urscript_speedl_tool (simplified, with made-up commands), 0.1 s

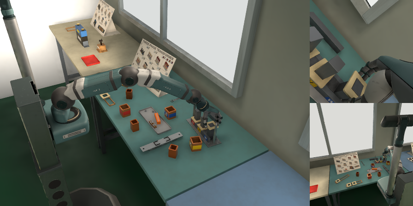R 315 1031 1212, 8 98 -19, 93 0 37, 54, tips 15 12 124, 24 81 125, 7 81 126. Base. Camera 1994, 0 59 81, 100 1 0

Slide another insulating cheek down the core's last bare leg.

speedl(in_tool([0.009, 0.001, 0.043, 0.00, 0.00, 0.00]), a=5)
rq_move(150)
set_thumb([0.000, 0.000, 0.000])
set_index([0.000, 0.000, 0.000])
set_middle([0.000, 0.000, 0.000])
set_base([0.000, 0.000, 0.00])
